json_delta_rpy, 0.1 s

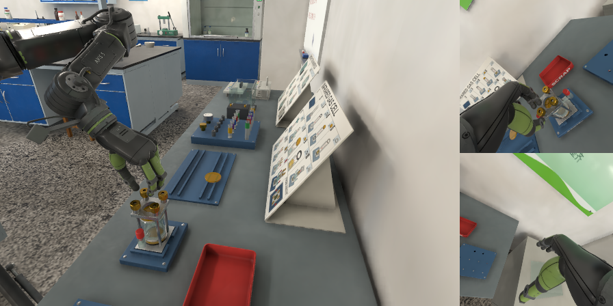R 501 -147 423, 0 0 -100, 100 0 0, 96, tips 15 -12 123, 21 106 124, 4 106 125, -13 107 122, -28 104 102. L 432 272 139, 5 12 -99, -98 -16 -7, 25, tips 15 -27 124, 23 -67 125, 7 -67 125, -10 -40 66, -22 -39 59. Base. Camera 787 -55 467, -38 79 -48, 90 44 1

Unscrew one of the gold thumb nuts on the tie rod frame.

{"right": {"position": {"x": -0.3, "y": -0.1, "z": 0.1}}, "left": {"position": {"x": -0.5, "y": 0.5, "z": 0.1}, "rotation": {"roll": -0.4, "pitch": 0.1, "yaw": -8.5}}}
